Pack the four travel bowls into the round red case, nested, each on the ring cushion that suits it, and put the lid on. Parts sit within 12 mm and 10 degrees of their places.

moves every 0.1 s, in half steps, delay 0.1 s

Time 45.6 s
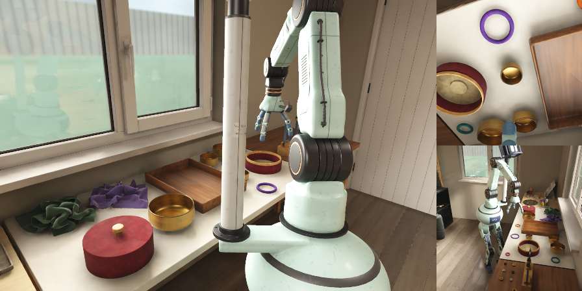C519 R552577518500600501400500500142t500418647i571541647m429541647e559474442

hold
B502499503
B506495511
B512490523
B518486534
B524482544
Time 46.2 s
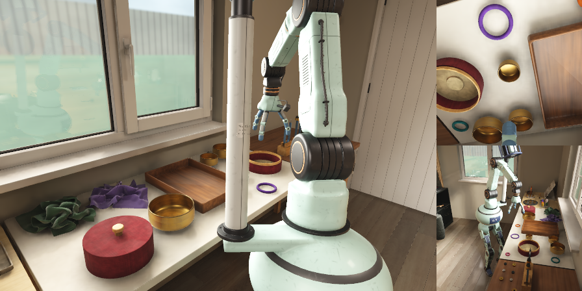C519 R549577522500600501400500494142t500418647i571541647m429541647e561474447

B529478553
B533475562
B537473568
B540471573
B542470577
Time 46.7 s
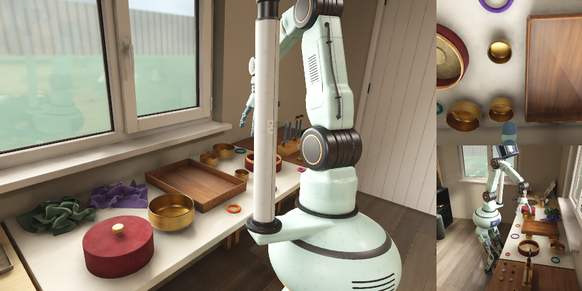C519 R537577536500600501404500471142t500418647i571541647m429541647e566474465

B543469578
B543470578
B542470577
B540471574
B537473569
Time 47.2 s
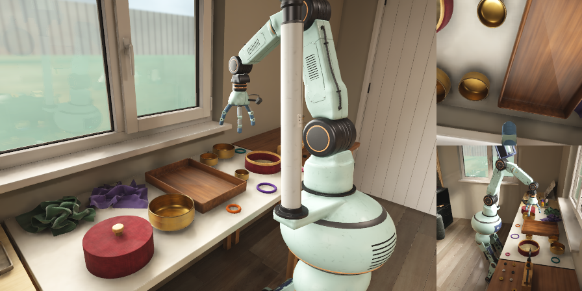C519 R520577547500600501415500447142t500418647i571541647m429541647e567474484

B534475563
B530478555
B524481546
B519486535
B513490525
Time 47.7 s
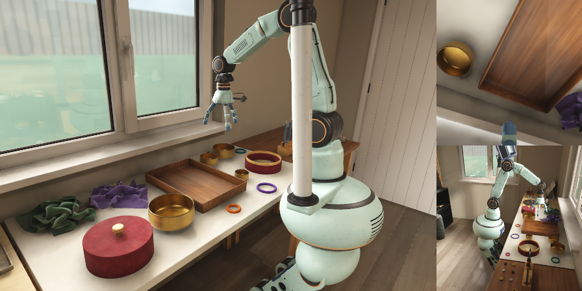C519 R504577553500600501429500430142t500418647i571541647m429541647e563474502

B507494514
hold
hold
hold
hold
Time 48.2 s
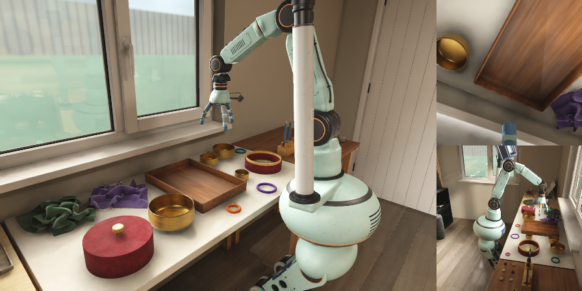C519 R502577553500600501431500427142t500418647i571541647m429541647e562474506

hold
hold
hold
R506502497t500501500
R511506493t500506502i493496503m507496503
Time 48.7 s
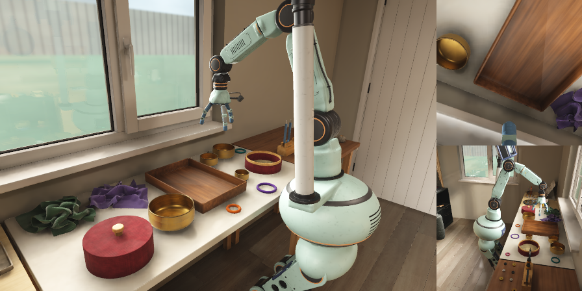C519 R502577553500600501431500427142t500418647i571541647m429541647e562474506

R521512488502502500500t500504500i496498500m504498500
R527516485502506498500t500509499i492495499m508495499
R534518480502510496500t500506501i492496502m508496502
R540520478503514494500t500501499i500500499m500500499
R542522475505516493500t500507499i498499499m502499499
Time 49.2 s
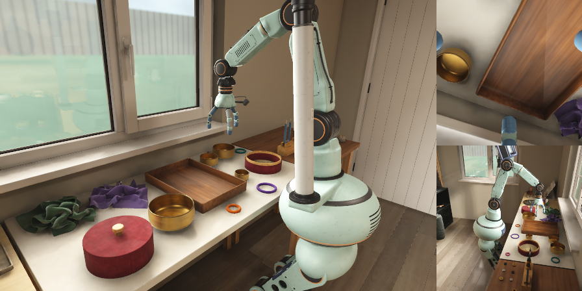C519 R510582549502600503426504433127t500427648i562536648m438536648e566472503

R542522475505516493500t500508499i495497498m506497498
R540522476505516491500t500510500i492495499m508495499
R540522476505516491500t500508500i491495500m509495500
R540522476505516491500t500507500i491495500m509495500
R542522477503516494500t500505500i492495500m508495500
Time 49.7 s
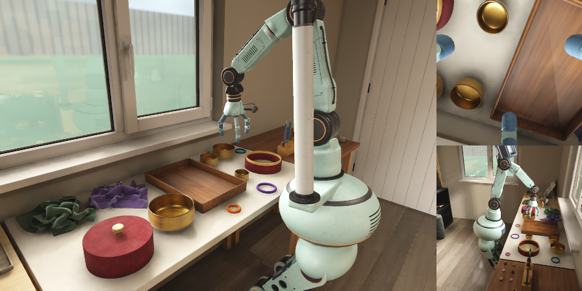C519 R521587543509599507418511444107t500439647i554531647m447531647e569471500

R542522477503518492500t500505500i491495500m509495500
R540524478503518492500t500506500i492495500m508495500
R536528478503516492500t500507500i491495500m508495500
R536530478503516492500t500508500i492495500m508495500
R536532478503516492500t500508500i496498500m504498500
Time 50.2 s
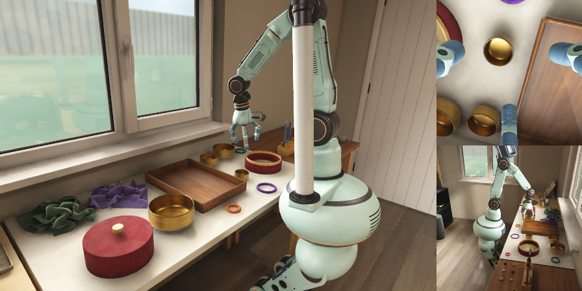C519 R533595536518598508411520460079t500449647i540523647m460523647e570470499

R534534480503516492500t500511500i492495500m508495500
R532536482503518492500t500512500i491495500m509495500
R529540485501518492500t500512500i491495500m509495500
R525542485501516492500t500512500i491495500m509495500
R523544486501516492500t500512500i491495500m509495500
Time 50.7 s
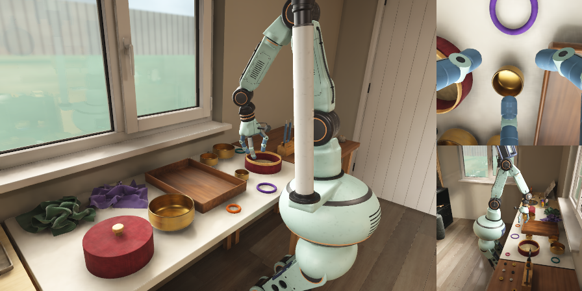C519 R541605532526596507407527475051t500466647i529517647m471517647e564472503

R519542488501516492500t500505499i493496498m507496498
R513542493501514492500t500513495i482490492m518490492
R512546495501514492500t500503499i496498499m504498499
R512552495501514494500t500513496i486492494m514492494
R510550495502510496500t500498503i505503504m495503504
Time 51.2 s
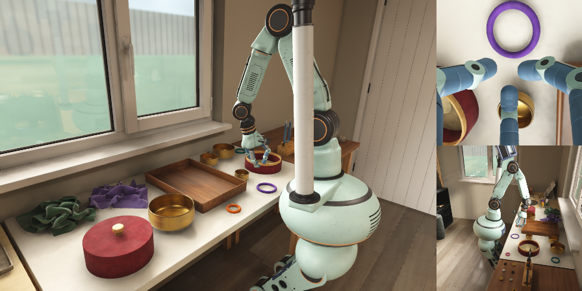C519 R545617530534594504407534487023t500478644i516509643m484509643e554477509

R506542495500506498500t500504499i494497498m506497498
R502532498t500512495i485491492m515491492
R500522500500500500500t500497502i505503503m495503503
R500512500t500493503i510505505
Rm487508506
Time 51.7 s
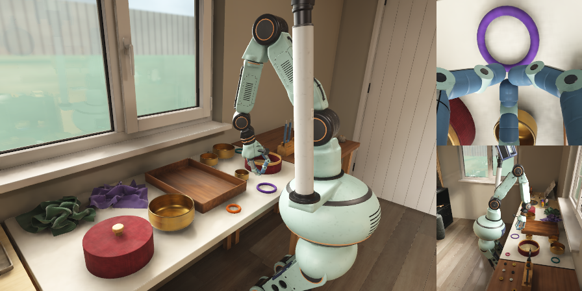C519 R546626529535593503407536491018t500481645i514508645m486508645e544484516

hold
hold
R494510497
R487524491
R489540493502502502500
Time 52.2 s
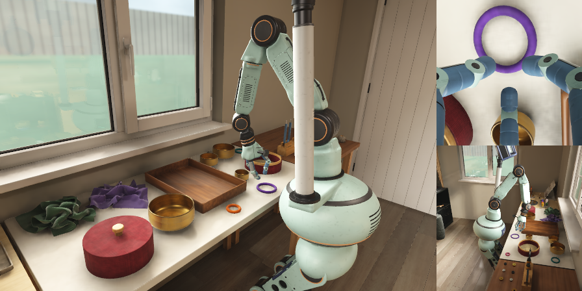C519 R545629528535594503407535491030t500477646i520511647m480512647e541486517

R494552497
R498552498
R500544498
R500532498
R500522500
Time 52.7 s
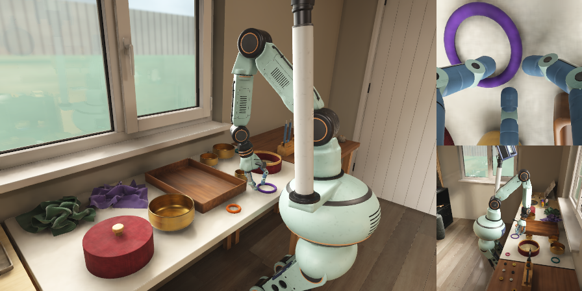C519 R544641527535594503407535492030t500477646i520511647m480512647e531496522

R500512500
Rt500504500i496499500m503499501
Ri496500501m503500501
Rt500504500
R504506500500500500500t500504500i496500501m503500501
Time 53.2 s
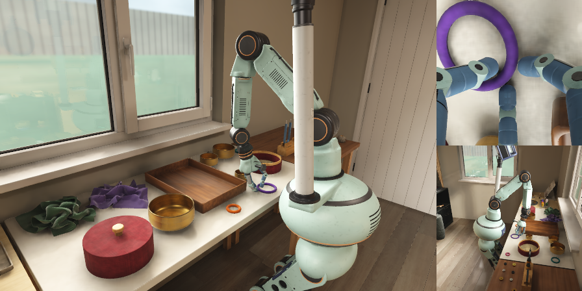C519 R543642527534594503406534492022t500480646i517507646m483508645e531497523

Rt500504500i496500501m503500501
Rt500504500
Rt500504500i496500501m503500501
Rt500504500i496500501m503500501
Rt500499500m503500501
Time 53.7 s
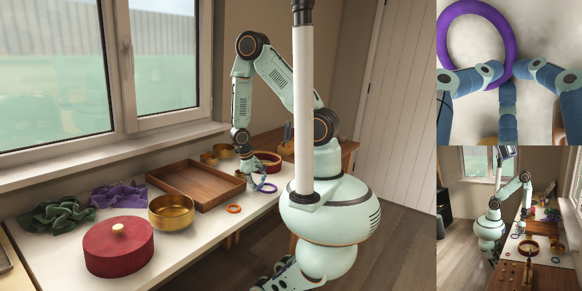C519 R544642527534594503406534492011t500485647i512505646m487505646e531497523

Rt500502499i498501500m502501500
Rt500505497i496499497m504500498
R500504502i497500498m503500498
Rt500506498i496499498
hold
R500502500m501498500
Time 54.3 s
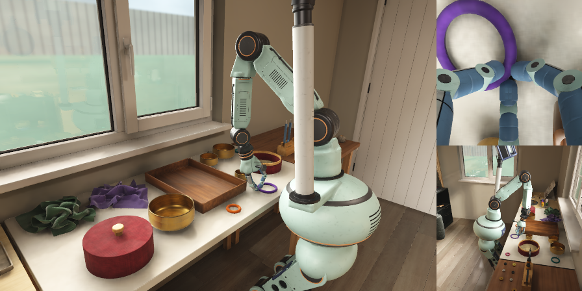C519 R544642527534594503406534492009t500486646i510505645m489506645e530497523

R500500500i497498499
R500494500
R500484502
R500468502
R501456506500504500500
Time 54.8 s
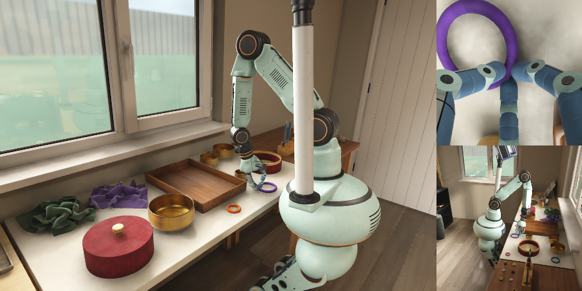C519 R544640528534594503406534492008t500487646i510506646m489506646e533494521

R502446516500510502500
R503438528500514504500
R507438550500518504500t500505498i498496498
R509442569500522504500
R513454587500526504500
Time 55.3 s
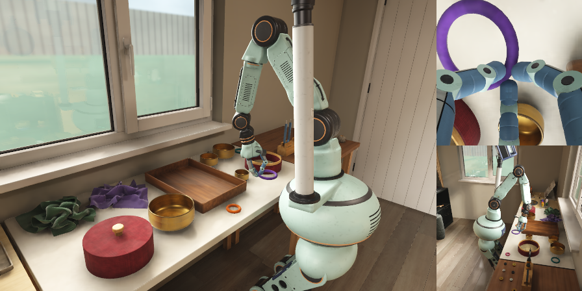C519 R545624536531595500405531503008t500488646i510506646m489506646e550482518

R515468599501528506500t500503498
R513478605501528506500
R515484607503526506500
R515486605502526504500
R515486605502528504500
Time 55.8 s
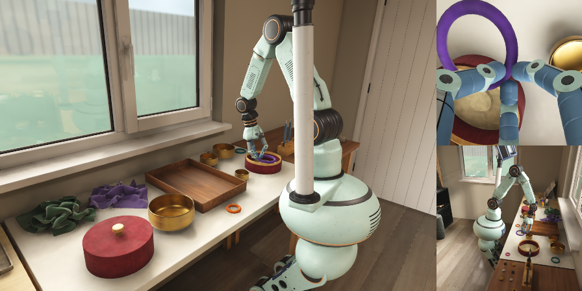C519 R548617560525597493407526525008t500487646i510505646m489506646e556483526

R515488605505528506500
R515488603505526506500
R512492593504520504500
R510498577504512502500
R508506553
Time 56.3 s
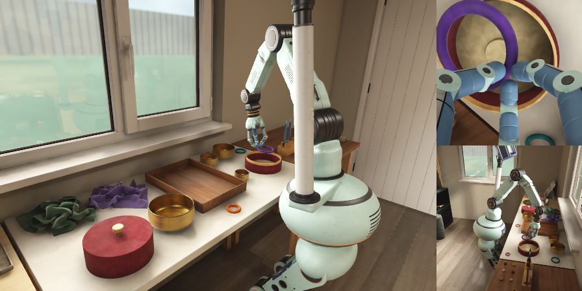C519 R552613590518598489415521548008t500487646i510505646m489506646e560491540

R505512532500502500500
R502510516
R501504506502500500500
R500500500
hold
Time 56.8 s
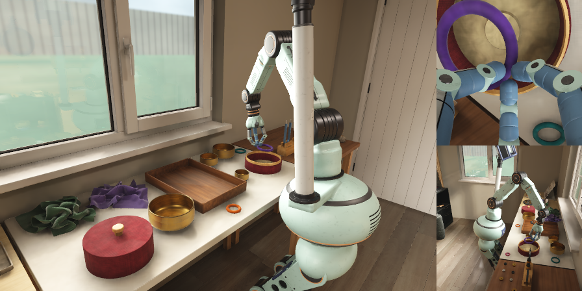C519 R553615596518598490416521550008t500487646i510505646m489506646e560494544

R500502498
R498512498502500502500
R498526496503500506500
R498544496503500506500
R500558498503500506500
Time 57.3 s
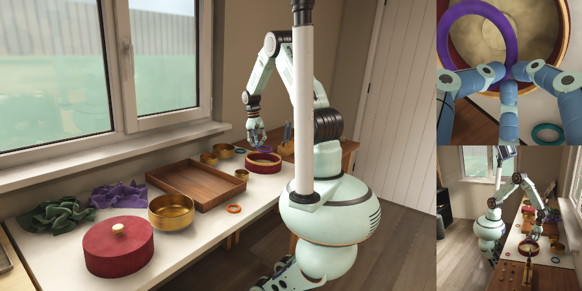C519 R552619596516598491415518550008t500487646i510505646m489506646e560496545

R500560500
R502554500
R500542500
R500534498
R500526500
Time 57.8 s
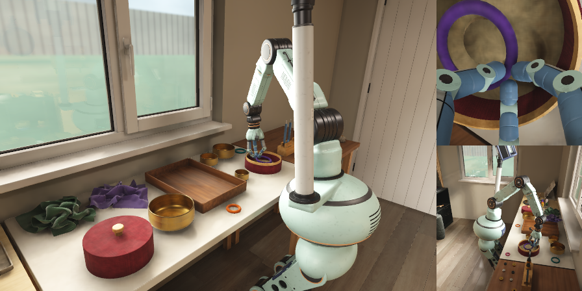C519 R552632596514599492415516550008t500487646i510505646m489506646e558502551

R500518500t500503499i498497499
R500510500t500501500i499499500m500499500
Rt500499500i501501500m499501500
Rt500497500i503502500m497502500
Rt500497500m497502500
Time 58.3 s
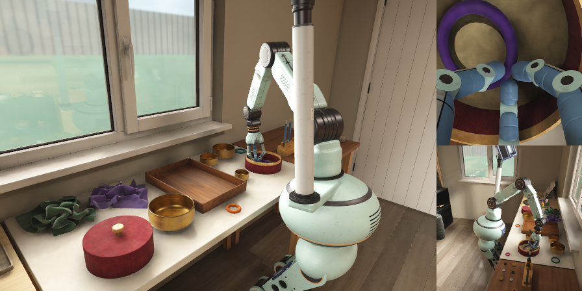C519 R552636596514599492415516550009t500486646i510505646m489506646e557505553

Rt500498500i503501500
Rt500498500i503502500m498501500
Ri503502501m498501501
Rm498501501
hold
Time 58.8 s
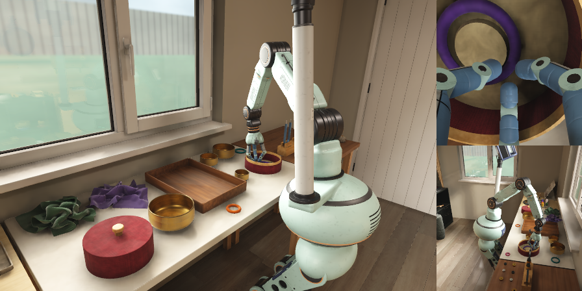C519 R552636596514599492415516550019t500482646i515509647m485508646e557504553

Rt500499500m499501500
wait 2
R500486500
R500470500i501501500
R500450500
R497434494t500495500i504503500m496502500
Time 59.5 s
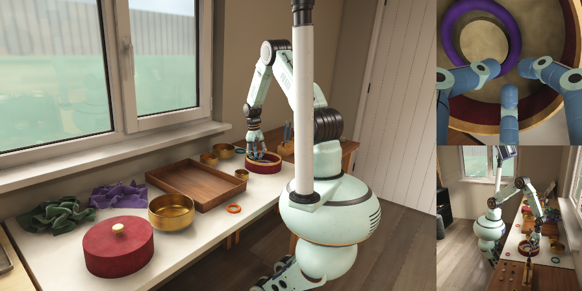C519 R552630596514599492415516550020t500482646i516509647m484509646e559500550

R484434480500504500500i504502500
R470446461500508500500t500494500i505503500m495503500
R455464438500514500500t500493500i507504500m493504500
R444480424500520502500
R437492416500526502500t500491500i509505500m491505500
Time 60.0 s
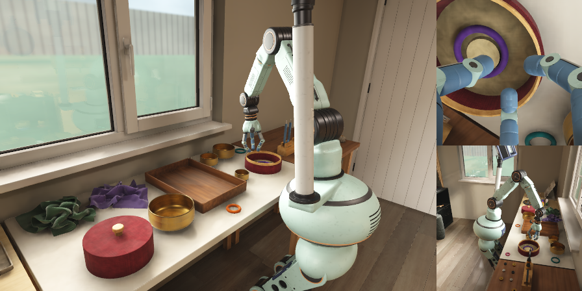C519 R543618583512599492420514559038t500472646i523514647m477513646e557490537

R436496412500532502500t500495500i505503500m495503500
R436498412502534502500t500490500i509505500m490506500
R436498412502534504500t500495500i505503500m495503500
R434498412502534504500t500488500i511506500m490506500
R436498410502532502500t500495500i505503500m495503500
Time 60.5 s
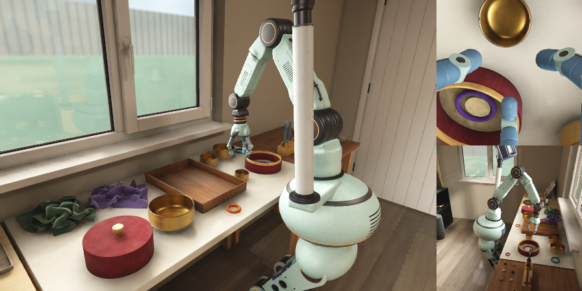C519 R526617559507599492442511581061t500461646i533519647m467519646e552485525

R436498412502532502500t500488500i511506500m489506500
R436498412502534504500t500495500i505503500m495503500
R436498412500534504500t500487500i512507500m489507500
R434498412502532502500t500495500i505503500m496503500
R436498410502532502500t500487500i512507500m488507500
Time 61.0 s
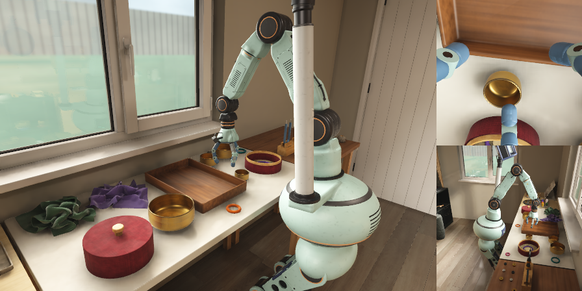C519 R510616537503600493466508594087t500448647i545526647m456526647e548482516

R436498410502532502500t500495500i504502500m495503500
R436498410502534502500t500487500i512507500m488507500
R434500412502534502500t500496500i504502500m496502500
R436500412502532502500t500486500i512507500m488507500
R434500410502532500500t500497500i503502499m497502500
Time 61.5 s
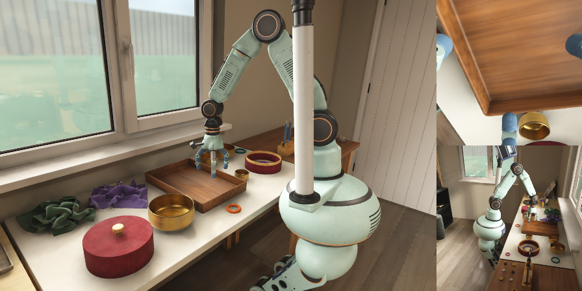C519 R493616513501600495496505600112t500436647i556532647m445532647e541482505

R434498410504534500500t500487500i512507500m488507500
R436500410504534502500t500498499i503501499m497501499
R436498410502532502500t500490500i510506500m490505500
R438498412502532500500t500493500
R436500412502528500500t500493500
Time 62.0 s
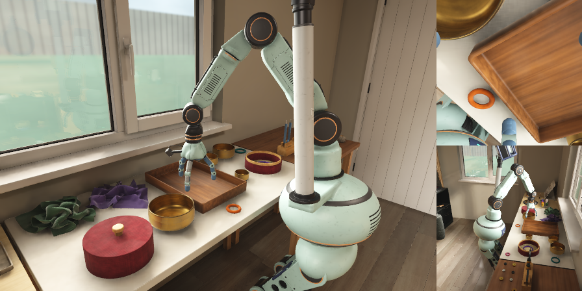C519 R474615486500600499529501596142t500420647i570540647m430540647e530487492

R438500412502524500500m499501500
R445504421500516500500
R453508435500508502500
R467512455
R479514472
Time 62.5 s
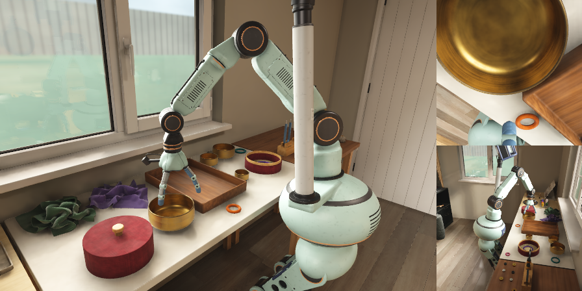C519 R461616467500600501542499591142t500418647i571541647m429541647e522494483

R491510487498500500500
hold
hold
hold
hold
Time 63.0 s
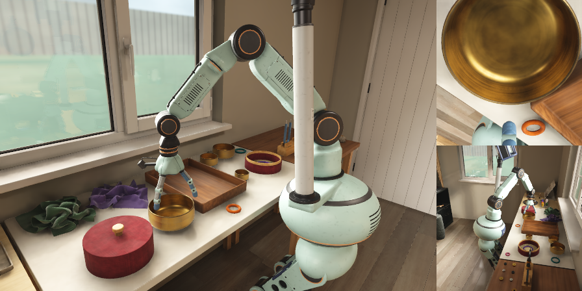C519 R460618465500600500542500591142t500418647i571541647m429541647e520496481

Rt500498499i501500499m498501499
Rt500491495i508504495m492505495
Rt500482488i516509489m483510489
Rt500477483i521512484m479512484
Rt500482485i518511485m482510485
Rm489506490
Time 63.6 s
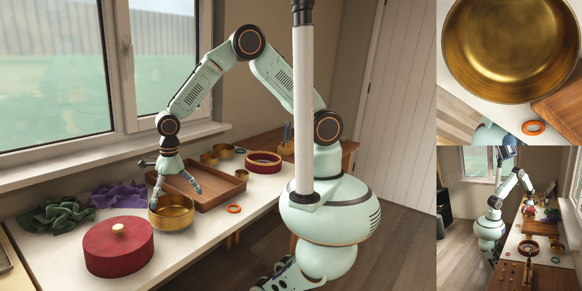C519 R460618465500600500542500591142t500397633i588550636m412551636e520496481

Ri505503495
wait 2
R498502502t500501501i500500501m501500501
R496504504t500504504i496498503m505497503
R496512502i495497504m505497504
R498520500t500505504i496498502
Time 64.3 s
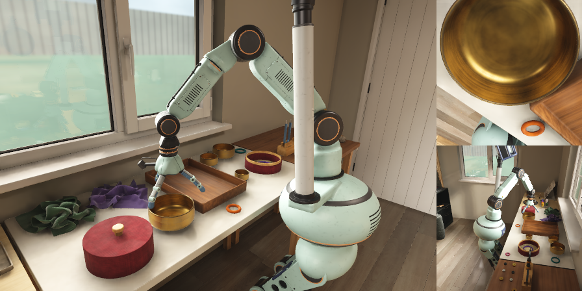C519 R459618465500600500542500591142t500393628i594555630m406554630e519496481

R500522500t500505505i497498502m504498503
R500522502t500506505i496498502m504498503
R500520502500500502500t500505504i496497502m504498502
R500518500t500505504i496498503m503498502
R500518500i496498503m503498502
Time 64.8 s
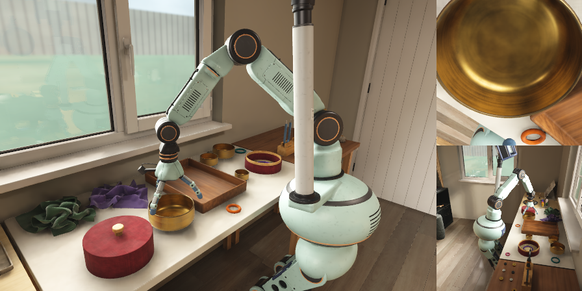C519 R459624466499600500542500591142t500402636i586550635m414550635e516500481

R500518500t500502500i498499501m503498502
R500518500t500507503i491494506m511494507
R502518500t500503502i498498502m503499502
Rt500507504i492495505m507496504
Rt500511505i486492507m513492506
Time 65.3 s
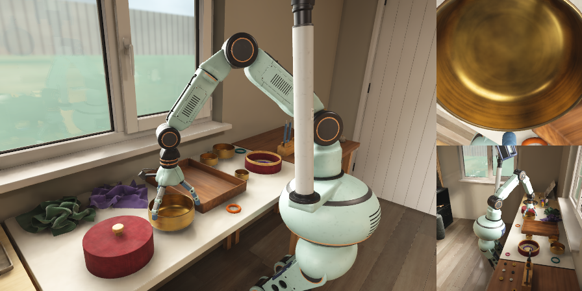C519 R459629466499600500542500591142t500408640i580546639m421546640e514502481

Rt500496498i503502498m496502498
Rt500496498i502501500m495503498
Rt500498499i488493505m514492506
Rt500509504i474485509m528484510
Rt500504503i500501500m501500501
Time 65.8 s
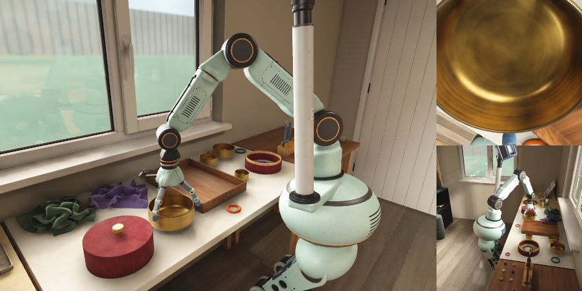C519 R459629466499600500542500591142t500409640i576543643m423545642e514502481

Rt500500501i498500502m500501500
R498502498t500507503i484494505m517492505
Rt500513505i472485507m529484508
Rt500518506i466481506m535481507
Rm534482507
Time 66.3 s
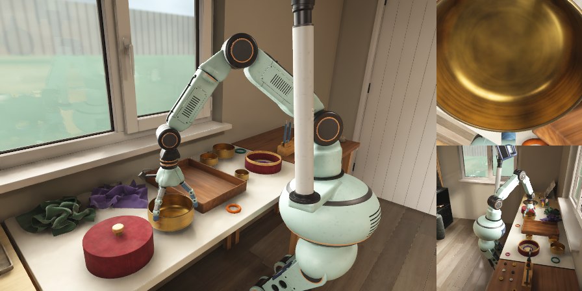C519 R459629466499600500542500591142t500412643i571539645m427540644e514502481

Ri468484506
Rm533484507
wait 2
R502494500
R502482500
R500466502
R502452504
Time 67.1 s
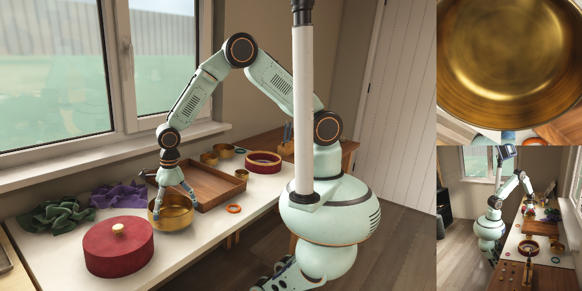C519 R459627465499600500542500591142t500412643i572539645m428540645e516500481

R509436509
R514428519500502500500
R528428535
R542436552500504500500
R553448567500506500500
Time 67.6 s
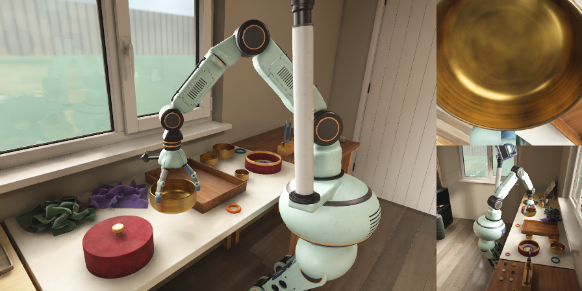C519 R464611471499600500542500591142t500412643i572539645m428540645e528488486

R563466578500506498500
R567482581500506498500
R567492581502506500500
R569496583502506500500
R569498585500506498500i467484506m534485507
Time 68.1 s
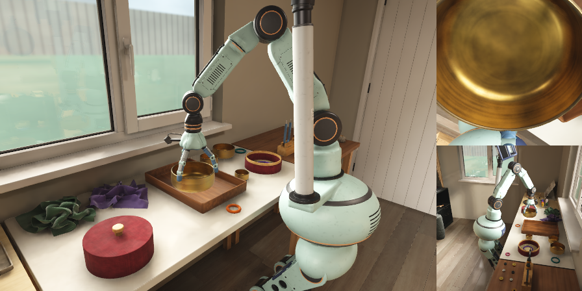C519 R481605493499600500548501588142t500412643i572539645m428540645e543480495

R567498583500506498500
R567498581502506498500
R567498581502506500500
R569498583502506500500
R567498583
